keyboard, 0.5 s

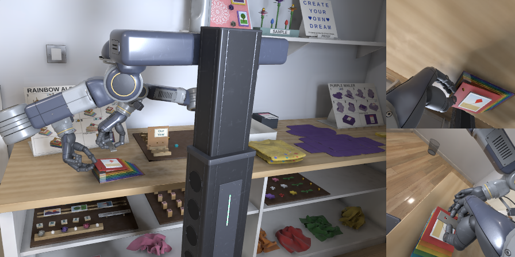R -271 442 1084, 7 100 -2, -88 5 -46, 8, tips 17 30 107, 18 63 108, 6 44 65, -10 41 59, -21 40 53. L -341 500 1075, 89 45 -6, 45 -86 25, 7, tips 13 -35 124, 23 -55 124, 6 -58 125, -10 -43 55, -22 -42 51. Base. Camera 556, 2 30 95, 100 -6 0

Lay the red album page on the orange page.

R> a38 f28 s22 q4 x8 L> a59 r14 s7 z3 thumb 0 -1 -1 index 1 -2 1 middle 0 -1 0 ring 0 3 5 little 0 2 5
